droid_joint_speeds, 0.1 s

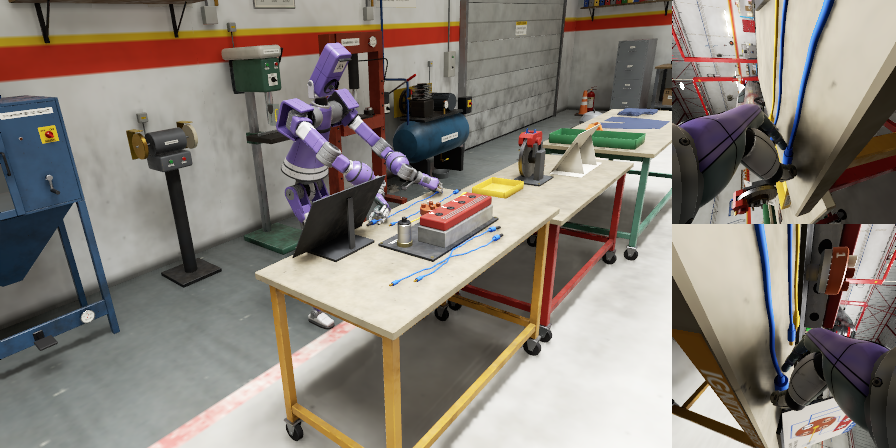R joints 84 23 -113 71 19 -89 63, 547 -279 13, -8 -83 -56, 99 -10 0, 21, tips 15 22 124, 15 72 126, 7 44 74, -10 40 66. L joints 58 20 -59 65 -18 -73 29, 602 260 12, 8 79 -61, -99 10 0, 15, tips 15 -26 125, 15 -68 126, 6 -44 75, -10 -40 66. Torso joints 491. Base. Camera 1677 -2002 791, -58 73 -35, 80 60 -7

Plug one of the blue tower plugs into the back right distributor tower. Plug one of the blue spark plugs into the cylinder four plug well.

[0.00, 0.00, 0.00, 0.00, 0.00, 0.00, 0.00, 0.86, 0.000, 0.020, 0.000, 0.000, -0.020, 0.000, 0.000, 0.000, 0.000, 0.000, 0.000, 0.000, 0.00, 0.00, 0.00, 0.00, 0.00, 0.00, 0.00, 0.92, 0.000, -0.020, 0.000, 0.000, 0.020, 0.000, 0.000, 0.000, 0.000, 0.000, 0.000, 0.000, 0.000, 0.000, 0.000, 0.00]
